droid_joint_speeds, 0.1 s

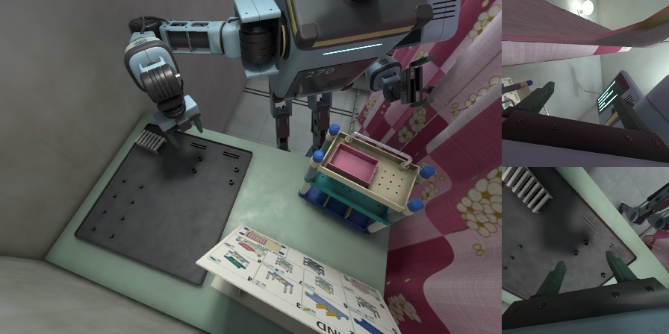R joints 122 116 -83 131 -82 103 -10, 233 -508 152, -1 2 -100, -43 90 2, 74. L joints -24 4 3 144 -11 51 104, 252 223 224, 55 -24 80, -81 9 58, 110. Torso joints 428. Base. Camera 682 -383 741, -45 6 -89, 20 98 -3

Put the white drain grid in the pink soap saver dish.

[-0.07, 0.50, -0.24, -0.33, -0.25, -0.27, -1.34, 0.32, 0.00, 0.00, 0.00, 0.04, 0.00, -0.02, 0.00, 0.00, -0.009, 0.000, 0.000, 0.00]
